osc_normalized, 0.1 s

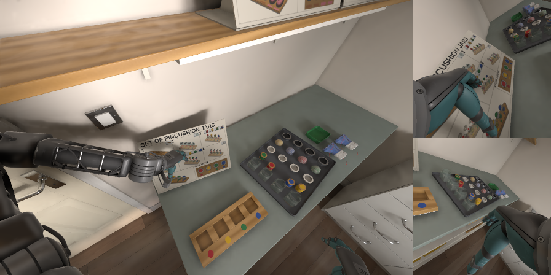R 383 -329 140, 0 0 -100, 100 1 0, 96, tips 15 -12 123, 21 106 124, 4 106 125, -13 107 122. L 393 284 165, 1 1 -100, -100 0 -1, 96, tips 15 12 123, 21 -106 124, 4 -106 125, -12 -107 122. Base. Head 30 53. Camera 225 37 751, 53 30 -79, 50 -87 0

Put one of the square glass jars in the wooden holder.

[0.000, 0.000, 0.000, 0.000, 0.000, 0.000, -1.00, 0.000, 0.000, 0.000, 0.000, 0.000, 0.000, 0.000, 0.000, 0.000, 0.000, 0.000, 0.000, 0.000, 0.000, 0.000, 0.000, 0.000, 0.000, -1.00, 0.000, 0.000, 0.000, 0.000, 0.000, 0.000, 0.000, 0.000, 0.000, 0.000, 0.000, 0.000, 0.024, -0.017, 0.018, 0.000, 0.000]
